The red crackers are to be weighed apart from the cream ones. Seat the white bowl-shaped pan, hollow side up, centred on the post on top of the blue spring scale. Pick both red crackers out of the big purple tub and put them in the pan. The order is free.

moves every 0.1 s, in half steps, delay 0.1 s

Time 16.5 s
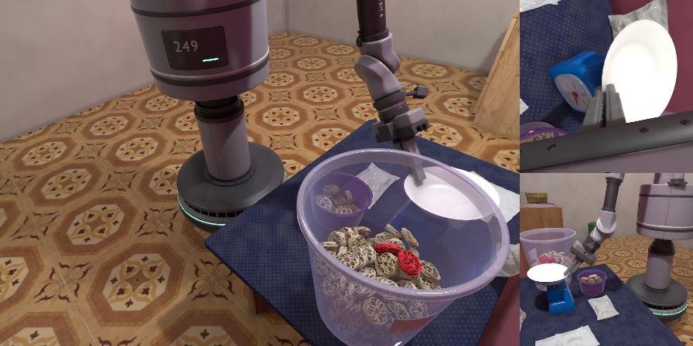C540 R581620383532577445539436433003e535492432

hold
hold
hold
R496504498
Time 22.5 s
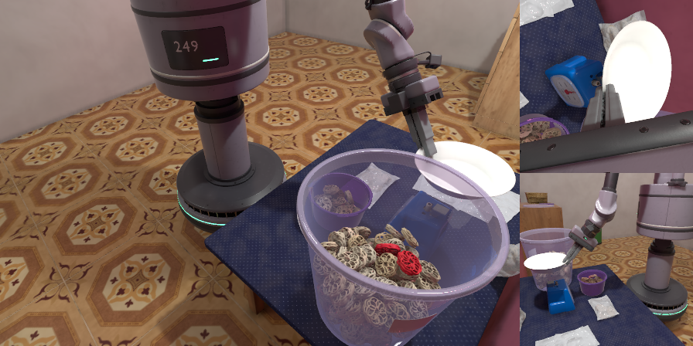C540 R583603384530579446540438432002e535475433

R500500498
R502512496499500506500
R501526494500498514500
R501536492500498520500
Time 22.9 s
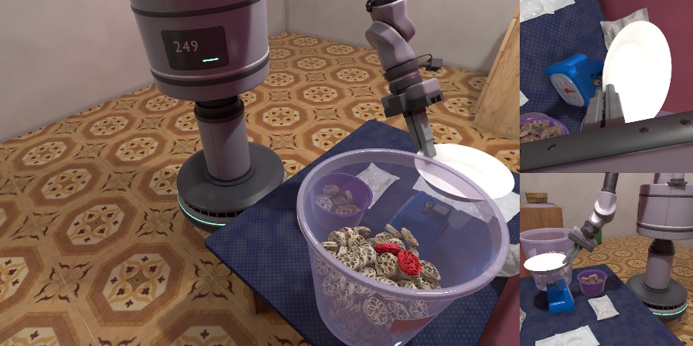C540 R583605384528580446543440433002e536476433

R499542492501500522500
R502540496500500516500
R502534500
R500522500500500502500
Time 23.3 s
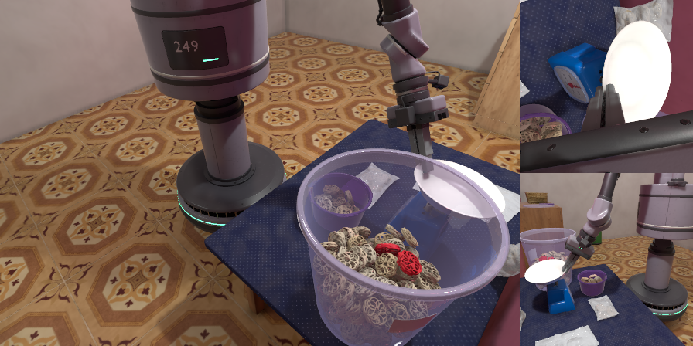C540 R583614382517583447551446432002e536486434

R500510500
R500504500
R498502500
R496502500
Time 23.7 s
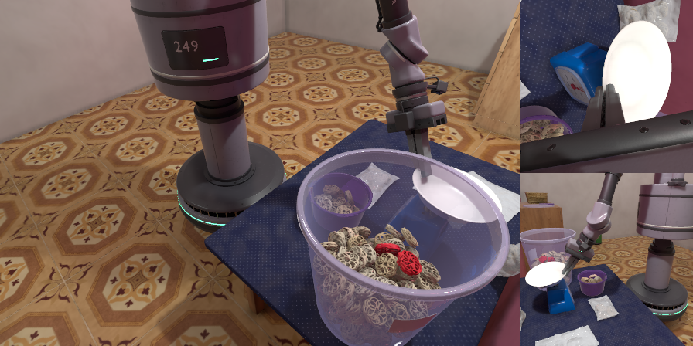C540 R583616382517583447551447432002e536490434

R494502501
R492500501
R492500501
R494502499500498498500
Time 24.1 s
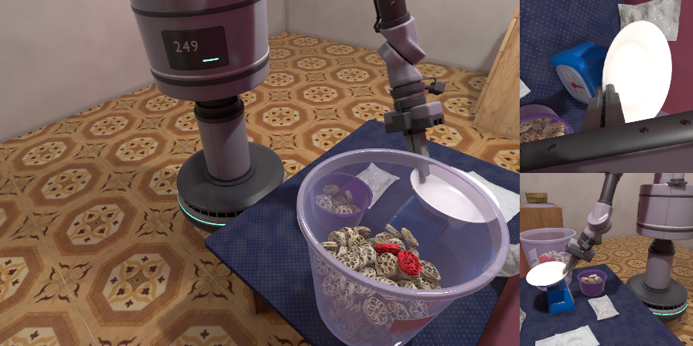C540 R582616382517583447551446433002e536489434

R494504499500496496500
R496506500501502494500
R496508504501508492500
R494508501499504488500
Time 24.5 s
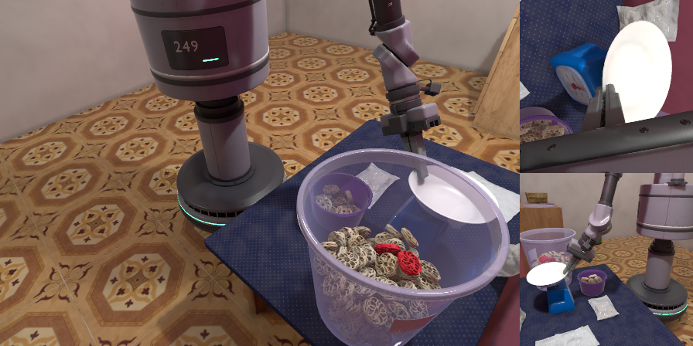C540 R581618383521582447547444432002e536490433

R492510499498498486500
R494512499500498486500
R496512500501500488500
R498508502501500492500
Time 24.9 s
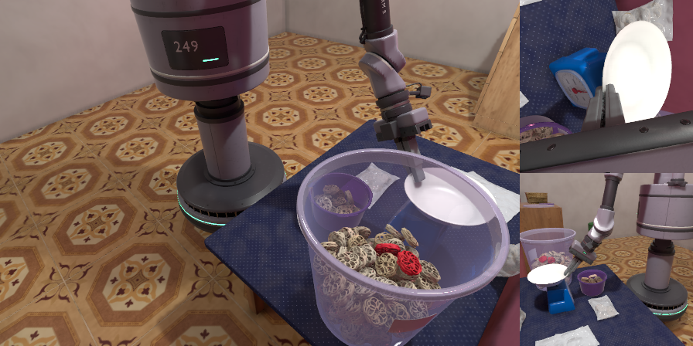C540 R580620382530579446542439433002e534491431

hold
hold
R500502500
hold
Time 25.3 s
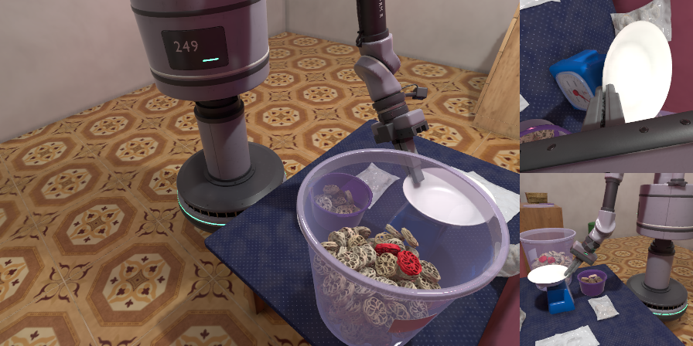C540 R580620382531578446541438433002e534492431

hold
hold
hold
R500502500500500500534
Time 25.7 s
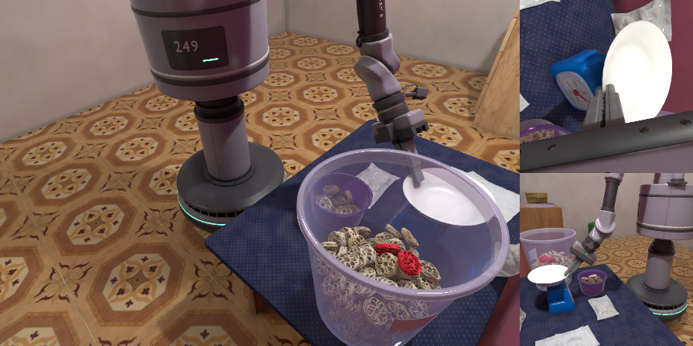C540 R580620382531578446541438433002e534492431

hold
hold
hold
hold
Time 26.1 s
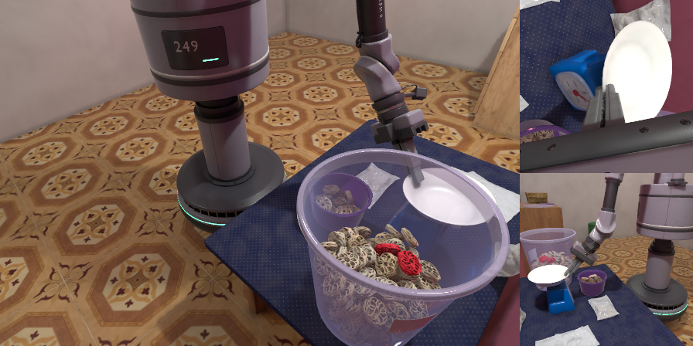C540 R580620382531578446541438433012e534492431

hold
hold
hold
R493484511500500500522
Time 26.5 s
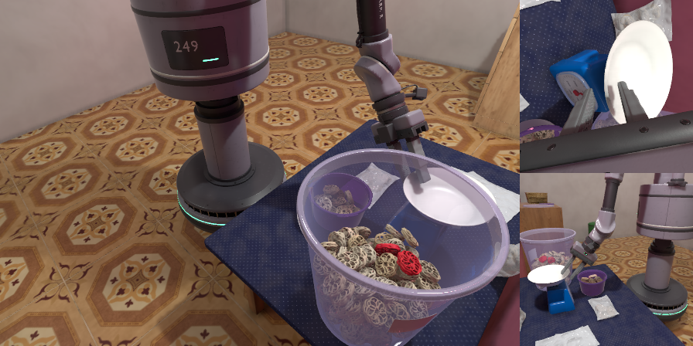C540 R580620382531578446541438433036e534492431

R486464520502502500500
R480444518506508501500
R479432507510516501500
R480428488516522500500
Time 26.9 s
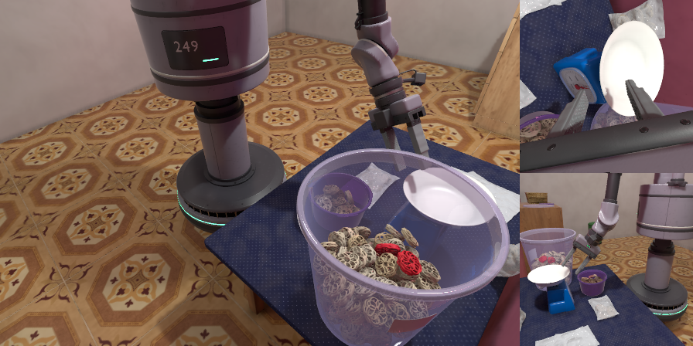C540 R576609385528580448536440428058e535478432

R483432474520528502500
R484434466520530502500
R486432467522530501500
R486432467522530501500
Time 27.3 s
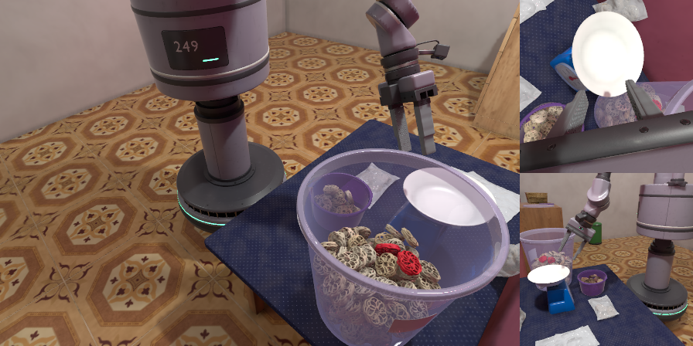C540 R573596380519587454522450416058e532466429

R486434467522530499500
R484438466520530500500
R477446458520532502500
R472460447520532502500
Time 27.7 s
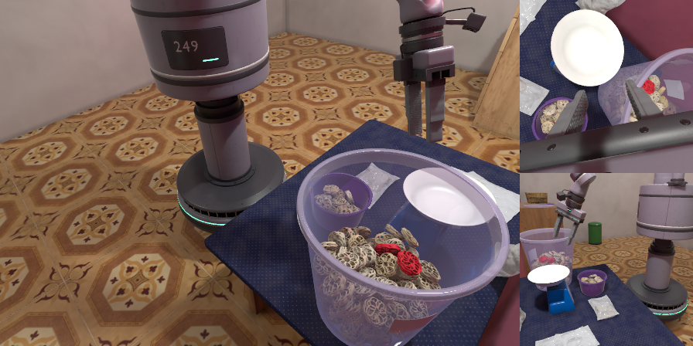C540 R570582372511593464502464407058e525455424

R466474438520530502500
R459490426519528504500
R452504419517528504500
R457510425513524505500
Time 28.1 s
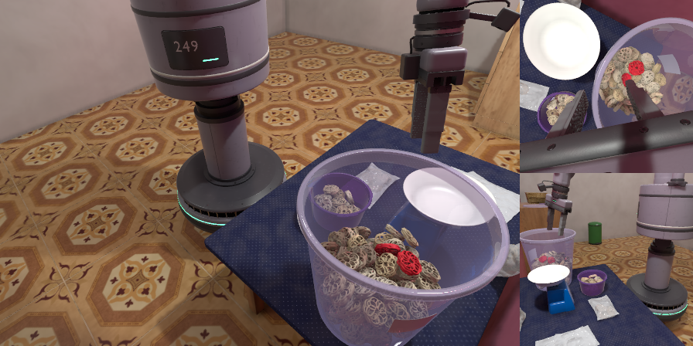C540 R562578357502597476481477405058e518456415

R462512436508518503500
R472510451504514504500
R480508464502510502500
R490504481
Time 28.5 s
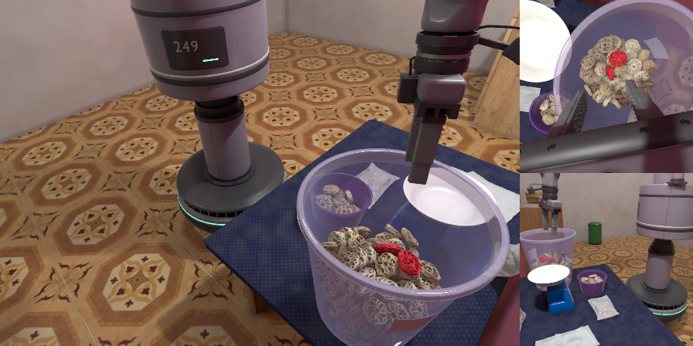C540 R554580345497599483469483407058e514466406

hold
R500498500500500500500
R500500500
hold
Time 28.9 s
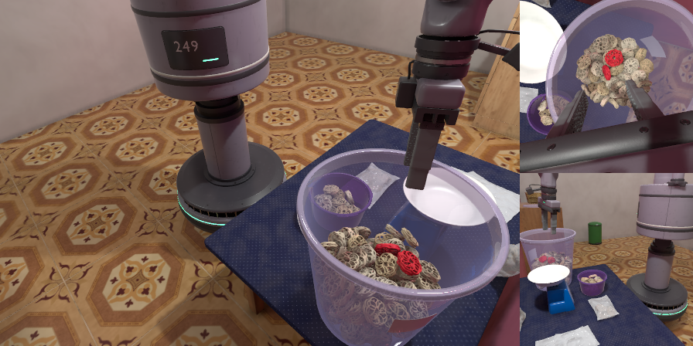C540 R553580343497599484468484407058e513468405

R502502498498500500518
R501516492496500496500
R500532486495500491500
R502550480492502485500
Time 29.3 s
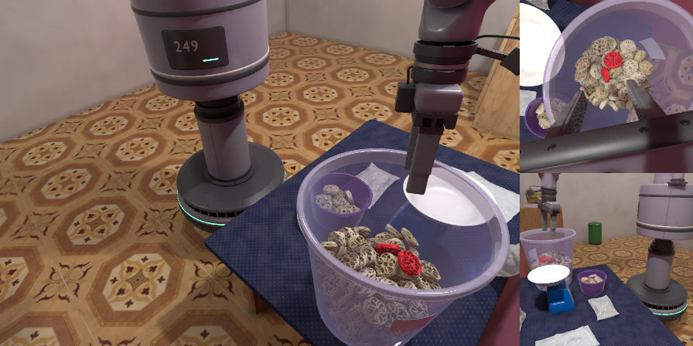C540 R554583342499598482467483407072e513469405

R503562471488502481500
R502570468485500478500
R502572468483500476500
R501564472485502480500
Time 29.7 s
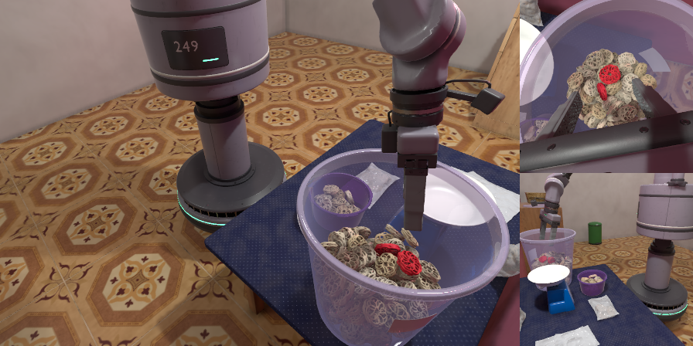C540 R554596336512596474464480409076e510477402

R503554475488502481500
R502542480490500485500
R500530486493500489500
R499516494
